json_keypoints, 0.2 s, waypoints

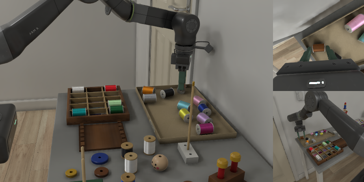R 775 92 37, 0 0 -100, -43 -90 0, 51. Base. Camera 357 -985 471, 20 90 -38, 98 -22 1
{"arm": {"points": [774.9, 91.8, 157.3, 790.1, 124.2, 37.3, 759.6, 59.7, 37.2]}, "base": [0.0, 0.0, 0.000]}

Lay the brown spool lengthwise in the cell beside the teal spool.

{"arm": {"points": [774.7, 91.8, 157.2, 787.4, 118.9, 37.3, 762.1, 65.2, 37.2]}, "base": [0.1, 0.0, 0.000]}
